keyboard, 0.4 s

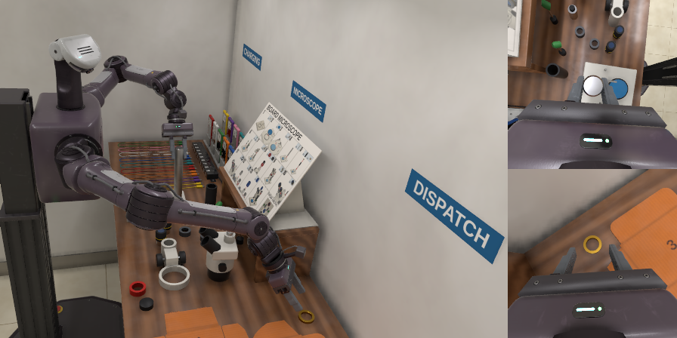R 229 873 944, 60 79 -12, -21 1 -98, 63. L -199 713 1463, 17 87 -47, -94 1 -33, 31. Base. Camera 942, 5 45 89, 99 -11 0

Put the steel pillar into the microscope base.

L> d1 f3 l1 x16
